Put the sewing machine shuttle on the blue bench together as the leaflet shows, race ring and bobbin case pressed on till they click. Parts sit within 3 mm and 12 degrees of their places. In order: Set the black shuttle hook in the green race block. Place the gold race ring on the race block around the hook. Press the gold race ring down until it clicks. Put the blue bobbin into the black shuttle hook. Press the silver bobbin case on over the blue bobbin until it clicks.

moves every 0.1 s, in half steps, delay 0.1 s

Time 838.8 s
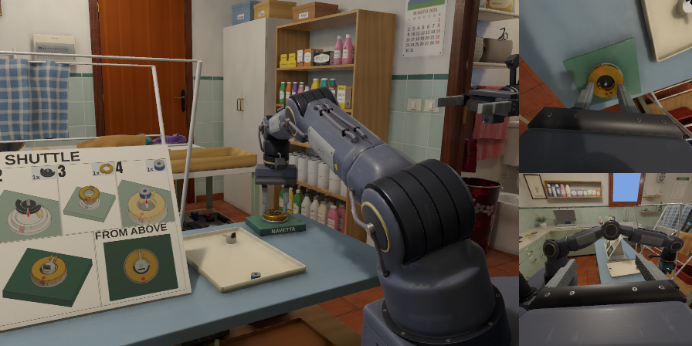C512 R604511481406507466465493594110e680468436 L511588538500600504400500501044e525515460

L498494488
L497482478
L494470456502496500500
L491468434506492502500
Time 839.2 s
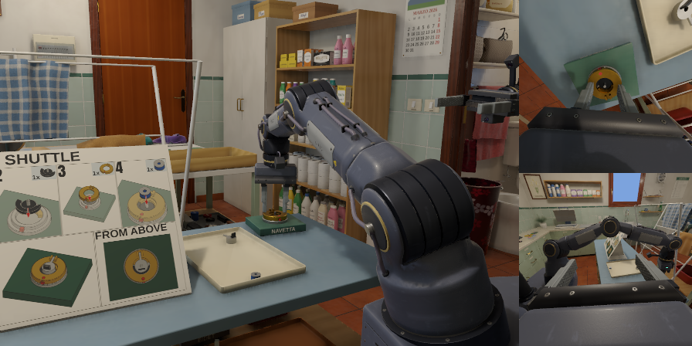C512 R604511481406507466465493594110e680468435 L511586534500600504400500500044e524508456

L487474415512490504500
L486482407516488505500
L486488401518488505500
L486492397520486507500
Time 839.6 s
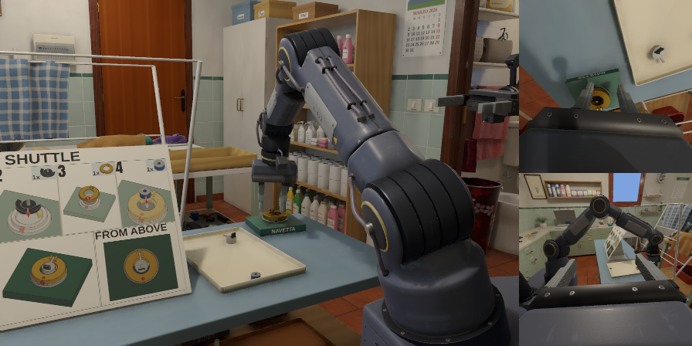C512 R604511481406507466465493594110e680468436 L508581516496599515400497492044e520485439

L486496393518486507500
L486500391514486505500
L486504391508484502500
L484506389504484500500
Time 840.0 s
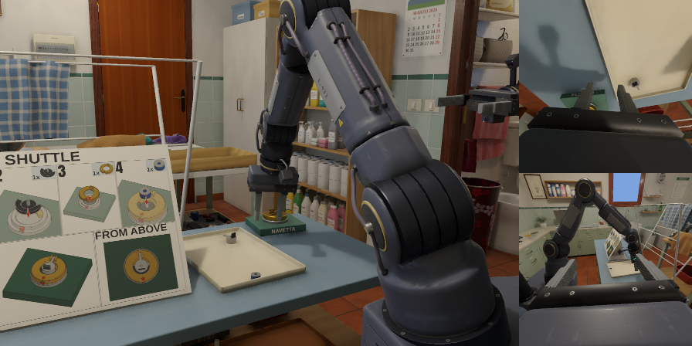C512 R604511481406507466465493594110e680468436 L505581494490596525402494481044e521472422

L485508387502484498500
L483510387498484498500
L484512391500482498500
L484514391502482496500
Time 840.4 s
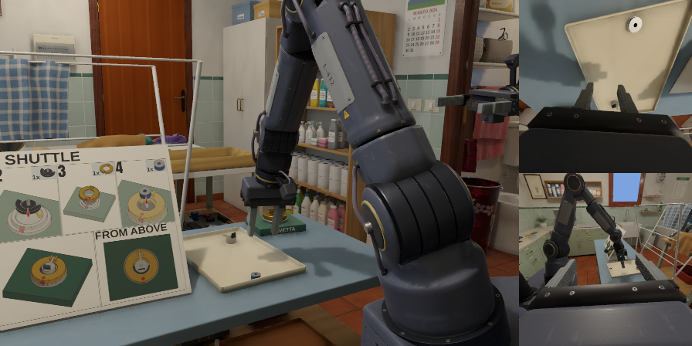C512 R604511481406507466465493594110e680468436 L501583472488596525405496469044e520466409

L486518401506484496500
L487520415508486498500
L492520440508488500500
L494520462506492500500
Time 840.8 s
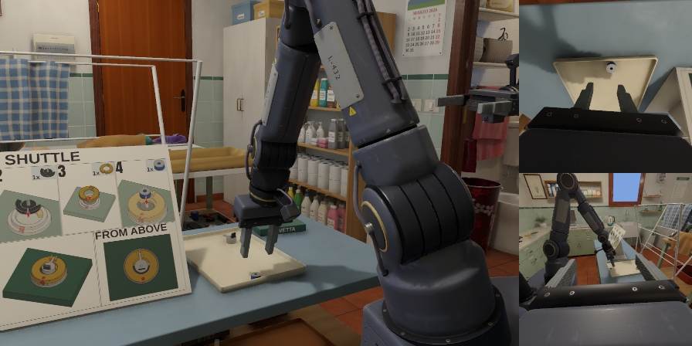C512 R604511481406507466465493594110e680468436 L499587455487595529409500459044e520464400

L497514480502496500500
hold
hold
hold
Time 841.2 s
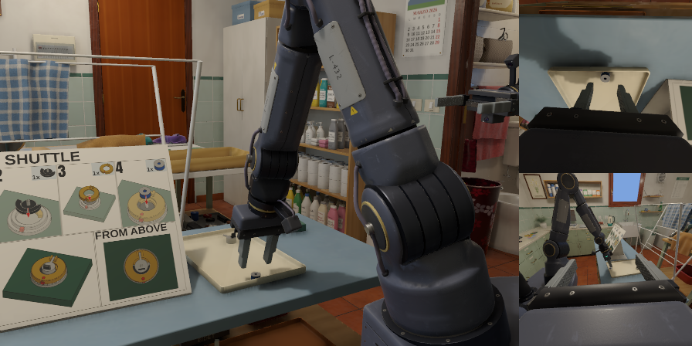C512 R604511481406507466465493594110e680468436 L498589452486595529409500458044e519464401

hold
hold
L500500500
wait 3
L502508500500500500490
L502520502
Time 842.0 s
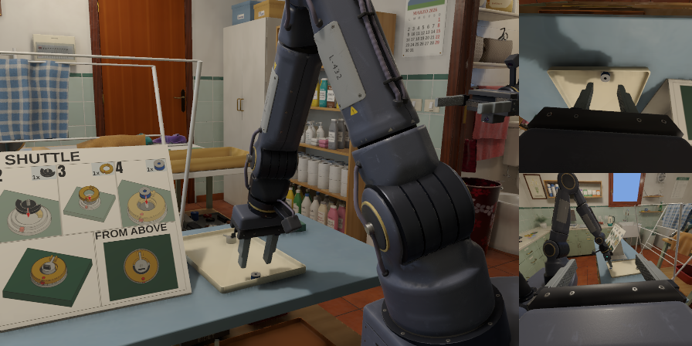C512 R604511481406507466465493594110e680468436 L498589452486595529409500458044e519465402

L500524502
L500522500
L500514498
L500510496
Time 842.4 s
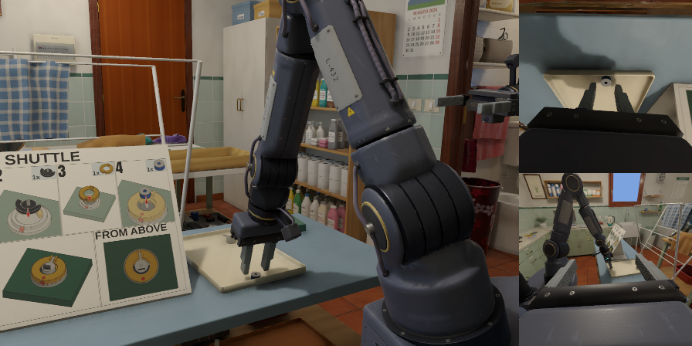C512 R604511481406507466465493594110e680468436 L498594453486595529409500458034e518467408

L500504498
hold
hold
L500500498500500500466
hold
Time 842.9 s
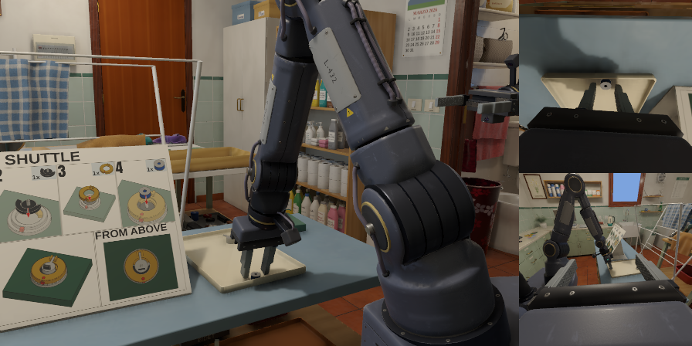C512 R604511481406507466465493594110e680468436 L498595453486595529409500458034e518467408

hold
hold
hold
hold
hold
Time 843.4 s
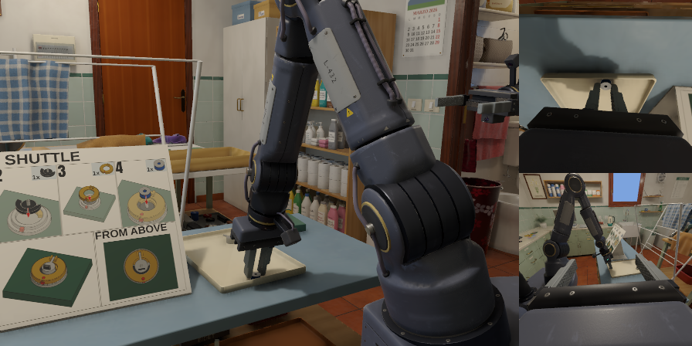C512 R604511481406507466465493594110e680468436 L498595453486595529409500458019e518467408

hold
L502490502
L502476506
L503462520
L506454540500502500500
L511452565500504500500
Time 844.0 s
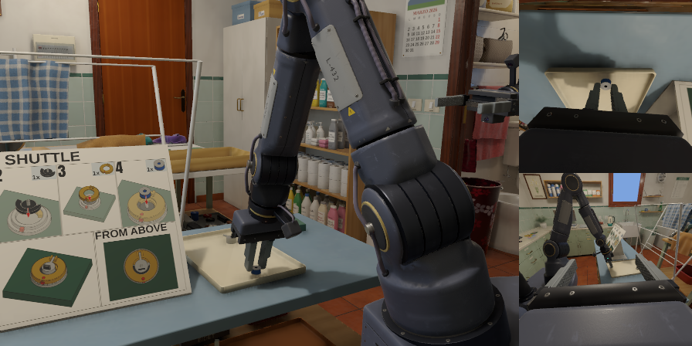C512 R604511481406507466465493594110e680468436 L499590456486595529409500458019e520465404

L515456585500504500500
L516464599502506500500
L516472603502506500500
L516478605502506500500
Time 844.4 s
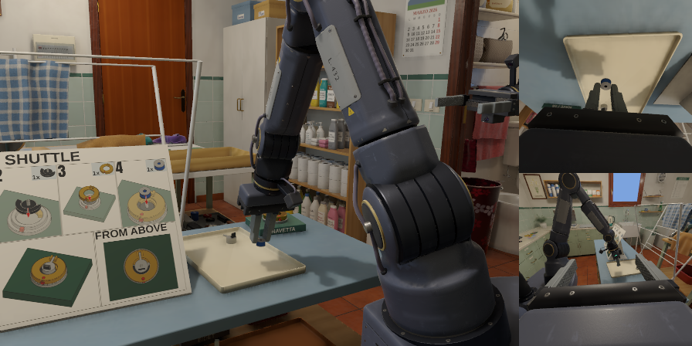C512 R604511481406507466465493594110e680468436 L501582474487595530408500461019e522466410

L516482603500506500500
L518486605500506500500
L518490607502506500500
L516494607502506500500
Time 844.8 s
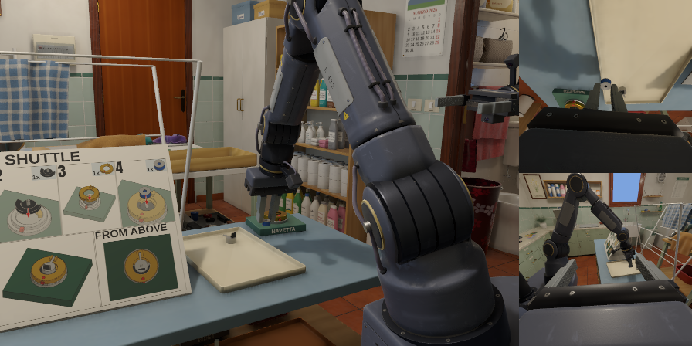C512 R604511481406507466465493594110e680468436 L505579497488595530406500465019e523472423

L514496605502506500500
L516498607500506500500
L516502605502506500500
L516506595502506500500
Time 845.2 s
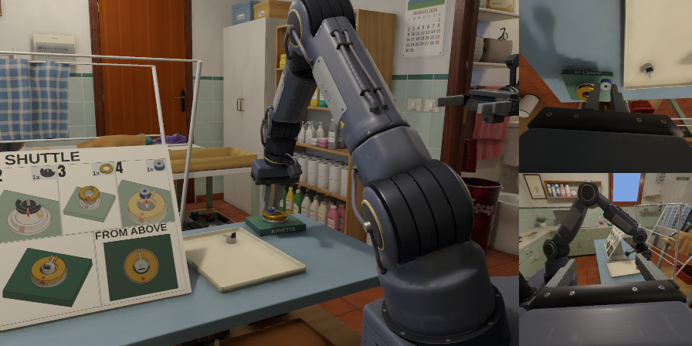C512 R604511481406507466465493594110e680468436 L508578519490595530405500469019e525482437

L513508585502506500500
L509510562
L504512542502504500500
L503510522
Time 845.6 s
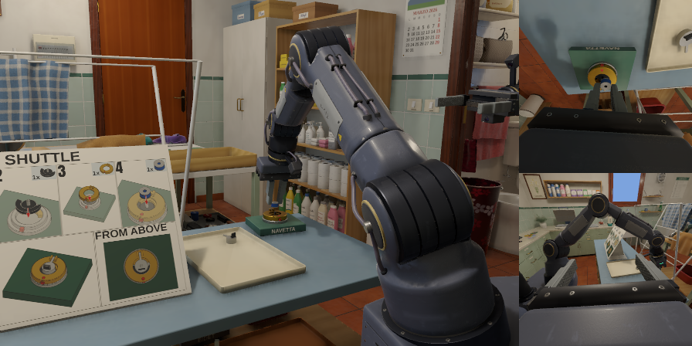C512 R604511481406507466465493594110e680468435 L511581535491595531404500472019e526492447

hold
hold
hold
L500500498
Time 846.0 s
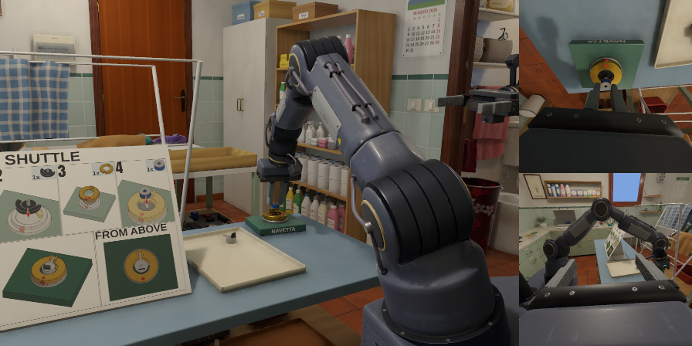C512 R604511481406507466465493594110e680468435 L511582537491595532404500473019e526493448

hold
L500506498
L500510498
L500512498
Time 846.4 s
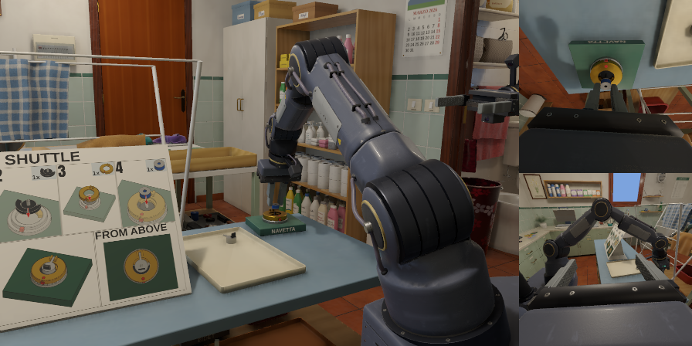C512 R604511481406507466465493594110e680468436 L511583537491595531404500473019e526493449

L500510496
L500508496
hold
L500500498
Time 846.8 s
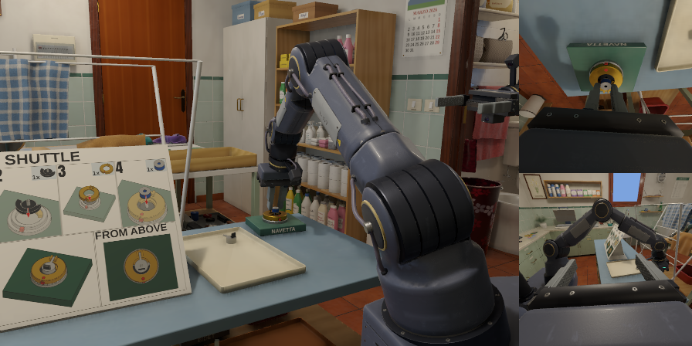C512 R604511481406507466465493594110e680468436 L511585537491595531404500473019e526494449

L500500498
hold
L500502500
L500506498
L500508498
L500510498
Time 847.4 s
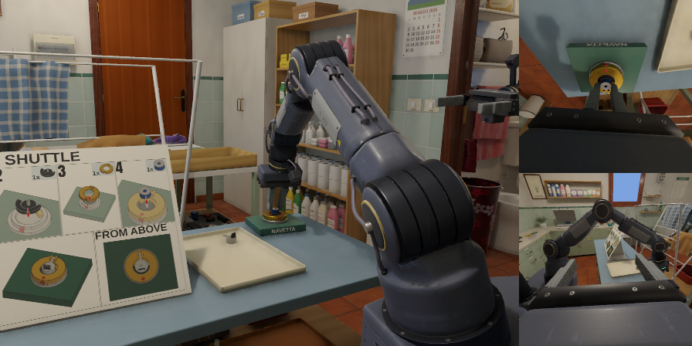C512 R604511481406507466465493594110e680468436 L511586537491595531404500473019e526495449

L500508498
L498506498
hold
hold
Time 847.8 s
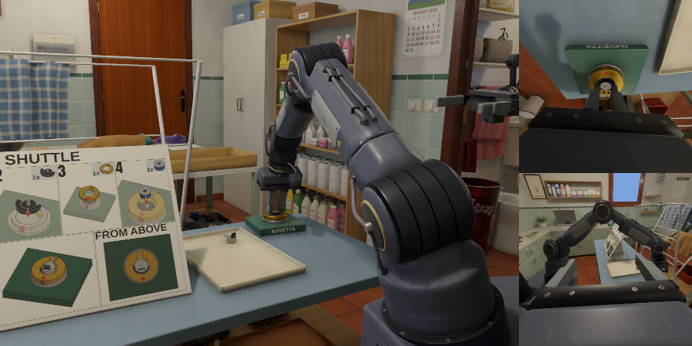C512 R604511481406507466465493594110e680468436 L511588537491594532404500473019e526495450

hold
L500500496498500500510
hold
L500500498500500500500
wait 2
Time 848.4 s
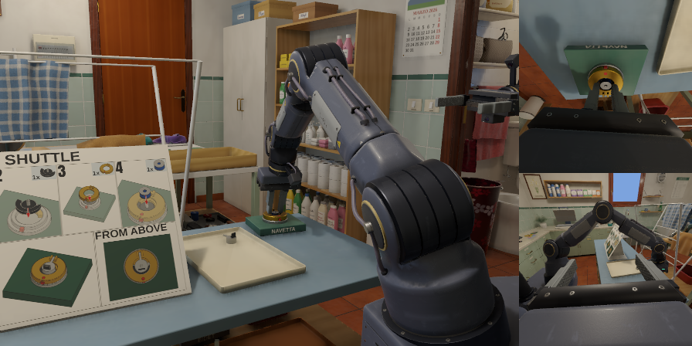C512 R604511481406507466465493594110e680468436 L511588537491595531404500473029e526495450

hold
L500498498
L498488496
L494474492500502500500
L487464481498510502500
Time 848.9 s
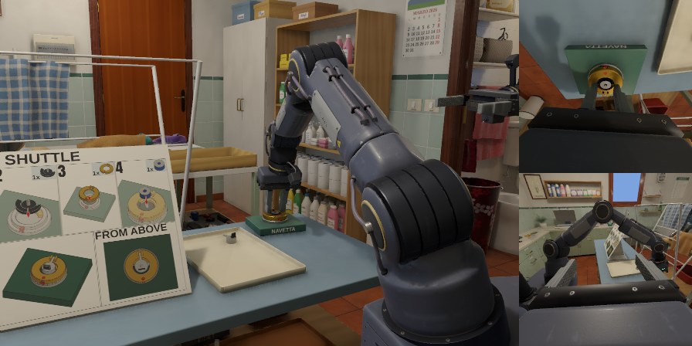C512 R604511481406507466465493594110e680468436 L511585537491595531404500473029e526494449

L479464471496520504500
L472472461496530506500
L468478455498534508500
L464486451498534510500
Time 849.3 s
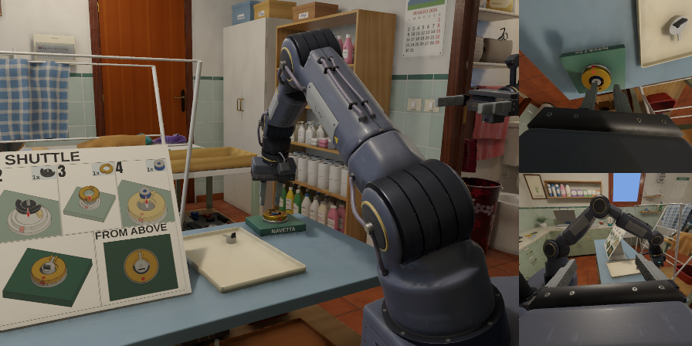C512 R604511481406507466465493594110e680468436 L505580530493595530400495492029e520489442

L464492451498534512500
L464500451497534514500
L464502451497534514500
L464504451494534510500
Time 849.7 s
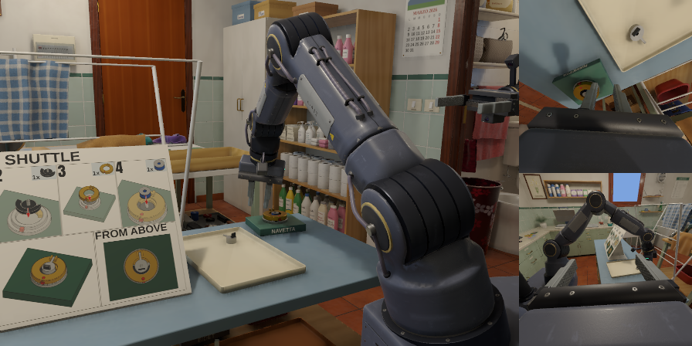C512 R604511481406507466465493594110e680468436 L498579520492595530402486517029e515484435

L464508455490534504500
L466512455488534498500
L470512459486532493500
L472512461486532489500
